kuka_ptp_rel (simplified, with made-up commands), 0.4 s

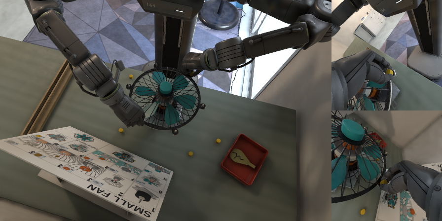R joints 98 23 -99 80 109 -50 -18, 575 14 148, 0 0 -100, 36 93 0, 7, tips 13 28 104, 20 47 105, 6 48 106, -8 36 47, -18 35 42. L joints 110 63 -109 125 128 -63 -60, 353 150 148, 0 1 -100, 37 93 1, 7, tips 12 -28 104, 20 -48 105, 5 -48 105, -8 -36 47, -19 -35 43. Torso joints 646. Base. Camera 793 144 732, -42 -7 -90, -25 97 4

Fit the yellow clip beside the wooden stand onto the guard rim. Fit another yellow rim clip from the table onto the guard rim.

R: GRIP(9.8)
R: SET_thumb({thumb_x -2.0, thumb_y -18.1, thumb_z 6.0})
R: SET_index({index_x 2.6, index_y 9.9, index_z 3.6})
R: SET_middle({middle_x 0.7, middle_y 11.1, middle_z 4.0})
L: GRIP(9.9)
L: SET_thumb({thumb_x -1.1, thumb_y 12.7, thumb_z 3.9})
L: SET_index({index_x 1.5, index_y -7.5, index_z 2.2})
L: SET_middle({middle_x 0.3, middle_y -7.1, middle_z 3.1})
